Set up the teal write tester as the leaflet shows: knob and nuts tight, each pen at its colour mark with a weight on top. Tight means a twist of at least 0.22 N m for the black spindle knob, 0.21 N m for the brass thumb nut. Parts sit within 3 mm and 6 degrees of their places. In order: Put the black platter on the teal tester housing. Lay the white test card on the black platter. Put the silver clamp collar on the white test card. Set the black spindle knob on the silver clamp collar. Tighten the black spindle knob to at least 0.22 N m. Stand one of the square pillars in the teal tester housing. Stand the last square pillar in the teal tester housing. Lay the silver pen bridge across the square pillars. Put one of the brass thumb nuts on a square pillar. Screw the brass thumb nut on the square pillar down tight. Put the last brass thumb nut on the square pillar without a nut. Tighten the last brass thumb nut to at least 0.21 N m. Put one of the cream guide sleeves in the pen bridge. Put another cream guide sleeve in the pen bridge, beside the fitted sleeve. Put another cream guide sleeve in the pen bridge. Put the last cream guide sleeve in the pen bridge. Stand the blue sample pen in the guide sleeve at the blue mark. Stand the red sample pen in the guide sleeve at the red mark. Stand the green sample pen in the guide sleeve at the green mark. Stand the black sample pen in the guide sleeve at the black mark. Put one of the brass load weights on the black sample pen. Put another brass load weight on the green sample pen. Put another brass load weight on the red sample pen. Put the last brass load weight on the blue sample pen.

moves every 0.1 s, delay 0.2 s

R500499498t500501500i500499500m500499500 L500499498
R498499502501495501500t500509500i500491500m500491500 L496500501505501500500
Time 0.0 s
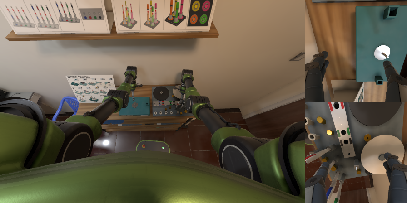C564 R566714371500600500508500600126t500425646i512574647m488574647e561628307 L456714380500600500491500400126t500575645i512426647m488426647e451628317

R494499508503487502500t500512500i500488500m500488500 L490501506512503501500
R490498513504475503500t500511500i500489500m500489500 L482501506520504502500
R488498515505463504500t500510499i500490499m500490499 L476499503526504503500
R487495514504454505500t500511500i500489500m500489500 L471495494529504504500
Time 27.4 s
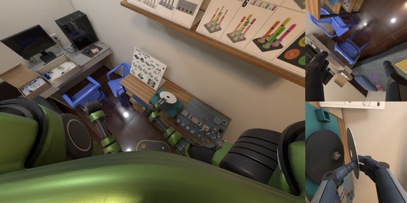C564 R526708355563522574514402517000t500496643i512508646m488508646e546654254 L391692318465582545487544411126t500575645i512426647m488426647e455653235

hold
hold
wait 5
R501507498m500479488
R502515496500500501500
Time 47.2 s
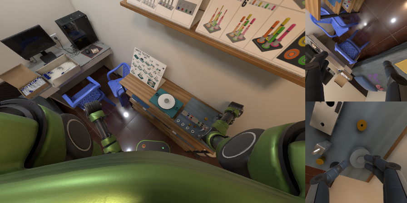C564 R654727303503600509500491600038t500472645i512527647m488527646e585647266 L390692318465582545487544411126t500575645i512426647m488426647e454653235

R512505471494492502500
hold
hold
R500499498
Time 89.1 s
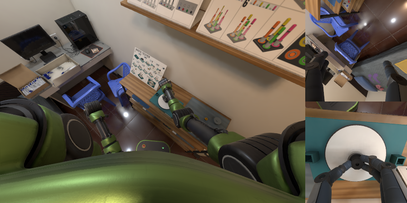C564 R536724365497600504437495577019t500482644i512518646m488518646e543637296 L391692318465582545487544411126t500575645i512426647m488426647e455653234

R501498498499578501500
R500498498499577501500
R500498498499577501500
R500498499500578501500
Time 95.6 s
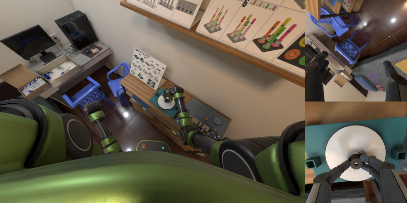C564 R535723365503600498576497435025t500477645i512519646m488519646e553651270 L390692318465582545487544411126t500575645i512426647m488426647e455653235

Rt500491500
Rt500494500
Rt500499500
hold
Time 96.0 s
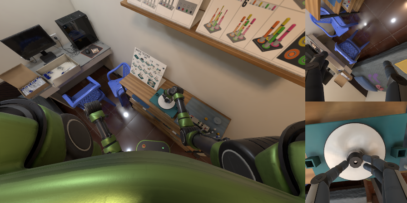C564 R535723365503600498575497434039t500470645i512526646m488526647e553651270 L391692318465582545487544411126t500575645i512426647m488426647e455653235

R500496500500496500500
R501490503500489500500
R501486507500476500500
R500486509500462500500
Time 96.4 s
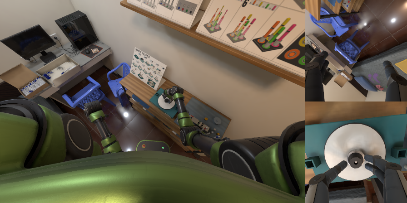C564 R535723365503600498577497436040t500470645i512528646m488528647e553651271 L391692318465582545487544411126t500575645i512426647m488426647e455653235

R499490507500447500500
R499494504500436500500
R500498499499433501500
R500503494499436501500
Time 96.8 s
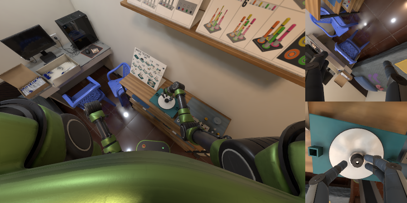C564 R535719368505600500599496486040t500471645i512528646m488528647e553647281 L391692318465582545487544411126t500575645i512426647m488426647e455653235

R501508490499448501500m500499500
R501512489499464501500t500507499i500495499m500494499
R501511491499480500500t500502500i500498500m500497500
R501507495500492500500t500510500i500490500m500489500
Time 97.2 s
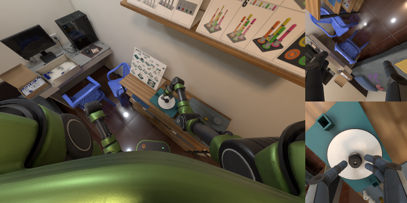C564 R535721366503600502590496544040t500471645i512528646m488528647e553642290 L391692318465582545487544411126t500575645i512426647m488426647e455653234

Rt500510501i500490501m500489501
R500501499500501500500t500510501i500489501m500488500
Rt500502501i500490501m500495500
Rt500507497i500495498m500495498
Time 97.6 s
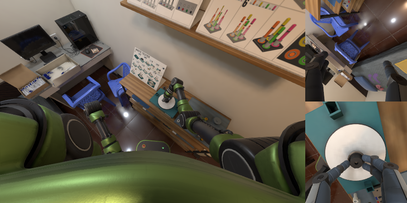C564 R535723365503600502584496554022t500480646i512519647m488518647e553642291 L391692318465582545487544411126t500575645i512426647m488426647e455653235

Rt500517492i500488494m500487494
Rt500526486i500482490m500480490
Rt500526487i500481491
R501499499i500480492m500480492
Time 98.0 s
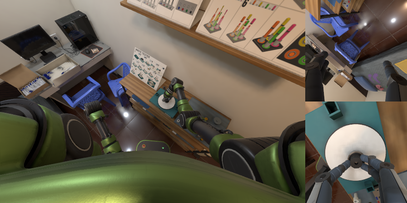C564 R535723365503600502585497553019t500481645i512518647m488516647e553642291 L390692318465582545487544411126t500575645i512426647m488426647e455653235

R501498499500507500500i500480492m500480492
R501498499500519500500
R501499498500530500500
R501498498500537500500
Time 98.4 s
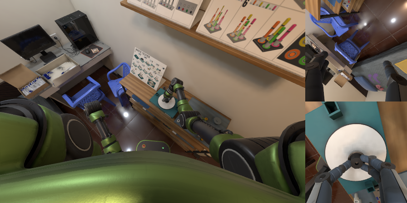C564 R535724365503600502587496550018t500482644i512518646m488516646e553642289 L391692318465582545487544411126t500575645i512426647m488426647e455653235

R501499497500540500500
R501499496500541500500
R501499495500535501500i500482492m500477490
R501499495500523501500
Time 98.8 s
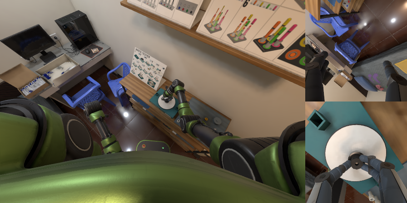C564 R535723365504600500599496513018t500482644i512516646m488518647e554646282 L391692318465582545487544411126t500575645i512426647m488426647e455653234

R501499493500512501500
hold
hold
hold
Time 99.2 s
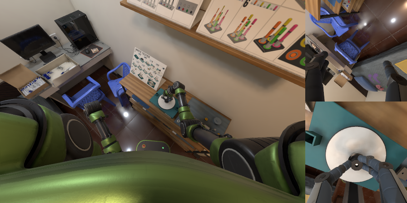C564 R535723365503600500599497488016t500482644i512512645m488519647e554648278 L390692317465582545487544411126t500575645i512426647m488426647e455653233

R500499492499502500500t500519492i500490495m500482493
Rt500507498i500496499m500494499
R500499491499502500500t500499500i500501500m500501500
Rt500498500i500502500m500502500
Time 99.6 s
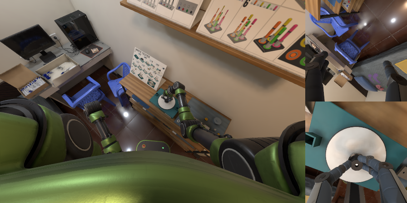C564 R535723365503600501599497487017t500482644i512513646m488519647e554648278 L391692317465582545487544411126t500575645i512426647m488426647e455653233

R500500492t500497499i500503499m500503499
R500500495t500498500i500502499m500505500
Rt500492500i500511499m500509499
Rt500490501i500512500m500507500
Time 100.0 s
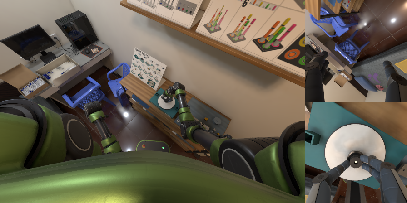C564 R535723365503600500599497485026t500477644i512518646m488522647e554648278 L390692318465582545487544411126t500575645i512426647m488426647e455653235

Rt500492501i500512500
Rt500499501i500505501
Rt500502500i500500501
hold
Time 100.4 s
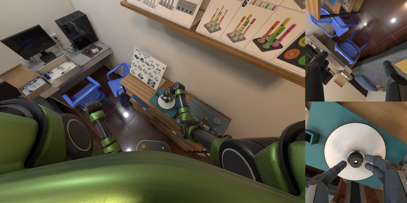C564 R535723365503600500599497485043t500469646i512530646m488528647e554648278 L391692318465582545487544411126t500575645i512426647m488426647e455653235

R501492498i500498500
R501481499
R510471494501505500500t500505500i500494500m500494500
R524466485502512499500
R542468473502520499500t500505500
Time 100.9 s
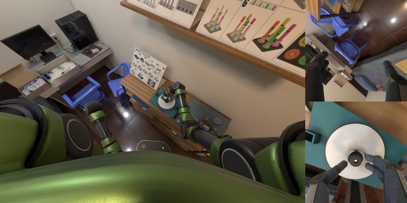C564 R535719365503600500599497484040t500471645i512528647m488528647e554649276 L391692318465582545487544411126t500575645i512426647m488426647e455653235

R557473464503527498500i500497499m500497499
R566479457504532497500t500507498i500494498m500494498
R570484454505534496500t500501500i500499500m500499500
R571486453504535496500m500501500
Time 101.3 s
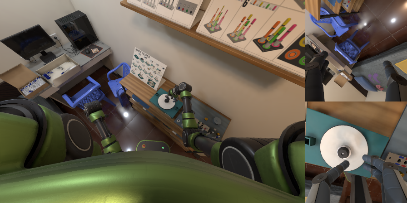C564 R549710356505600502593496463030t500476645i512523646m488522647e557653260 L391692318465582545487544411126t500575645i512426647m488426647e455653235

R571487454504535496500
R571488454503535495500
R572488453503536495500i500501500
R572488453502536494500
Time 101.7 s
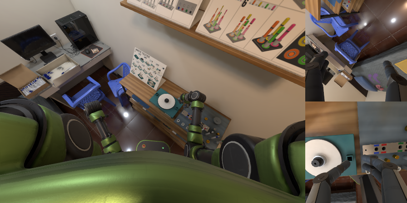C564 R572705342509599504571496429028t500477645i512522647m488522646e555655243 L390692318465582545487544411126t500575645i512426647m488426647e455653235

R572488453502536494500
R571489453501536493500
R571489452501536493500
R571489452501536493500
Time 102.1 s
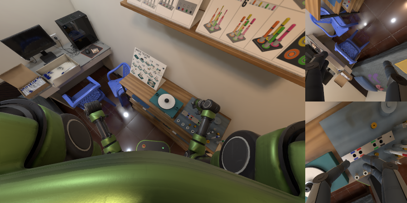C564 R599701325517599501531496405029t500477645i512522647m488523646e550655235 L390692318465582545487544411126t500575645i512426647m488426647e455653235

R571488451501536492500
R571488451501535492500
R570488450501535492500
R564489455501532492500
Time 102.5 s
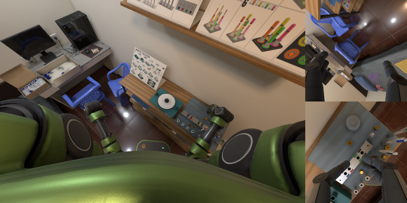C564 R620697311522597495496496400029t500477645i512522647m488523646e547655235 L390692318465582545487544411126t500575645i512426647m488426647e455653235

R552492462500527493500
R536494474500519494500
R520497485
hold
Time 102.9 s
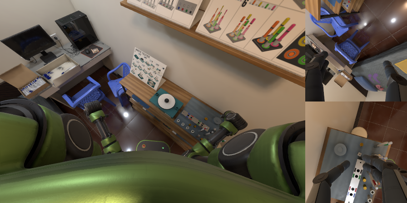C564 R640694297526596488462499408029t500477645i512522647m488523646e549655238 L390692318465582545487544411126t500575645i512426647m488426647e455653235

hold
hold
hold
hold
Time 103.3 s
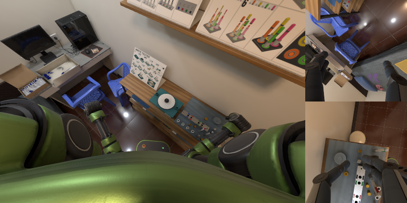C564 R643694294528595486456500410029t500477645i512522647m488523646e549655239 L390692318465582545487544411126t500575645i512426647m488426647e455653235

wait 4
R501506498504502506500
R502514497509505513500
R504525495515509522500
R504534493520512529500
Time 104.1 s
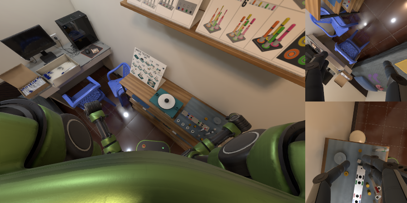C564 R644697294519598491453501412029t500477645i512522647m488523646e550655240 L391692318465582545487544411126t500575645i512426647m488426647e455653235

R505540492524514534500
R504542490526514536500
R503539490525514533500
R501534491522513529500
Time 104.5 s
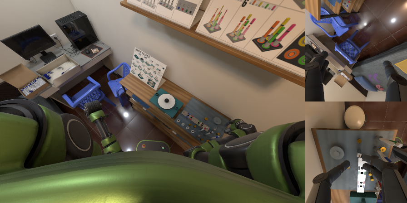C564 R644710292482597518439503421029t500477645i512522647m488523646e559655244 L390692318465582545487544411126t500575645i512426647m488426647e455653235

R499529491520511524500
R498526492518510521500
R497522492516509517500
R496519492513508514500
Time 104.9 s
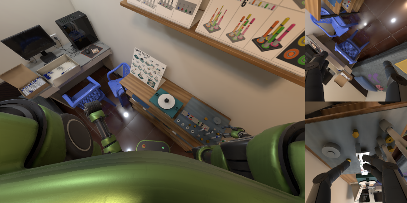C564 R643720290459581543429501430029t500477645i512522647m488523646e569654244 L390692318465582545487544411126t500575645i512426647m488426647e454653235

R497512494508506509500
hold
hold
hold
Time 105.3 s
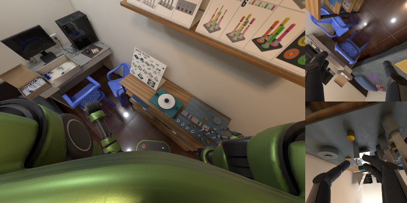C564 R642724289455572552424500435029t500477645i512522647m488523646e573653244 L390692318465582545487544411126t500575645i512426647m488426647e454653235

R499499499500500500500
hold
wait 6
R494507504
R490514509t500502500i500498500m500498500
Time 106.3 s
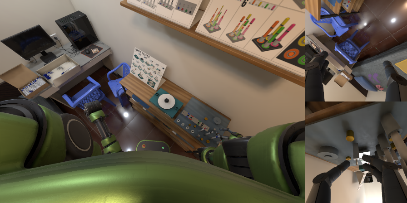C564 R642724289455572553424500435029t500477645i512522647m488523646e574653244 L390692318465582545487544411126t500575645i512426647m488426647e455653235

R486519513t500503499i500497499
R487519514500501500500t500503500i500497500
R490514510t500504500i500495500m500491500
R495507505500502500500m500496501
